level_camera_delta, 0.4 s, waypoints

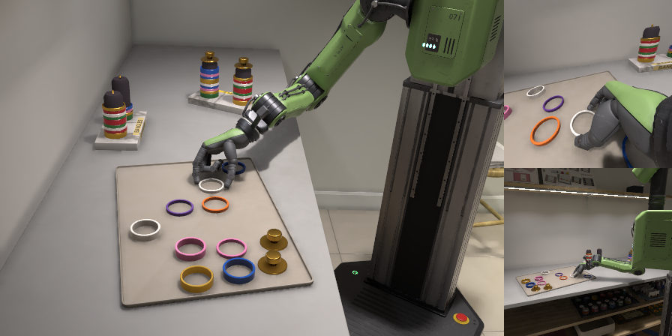R -65 632 1118, -13 74 -66, -98 0 19, 38, tips 16 9 125, 15 81 126, 6 44 73, -10 40 65. Base. Camera 1450, 2 47 88, 100 -5 0

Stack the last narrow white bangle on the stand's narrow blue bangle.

R500496500500501500496t500503500i500498500m500500498r500500499 B500500500
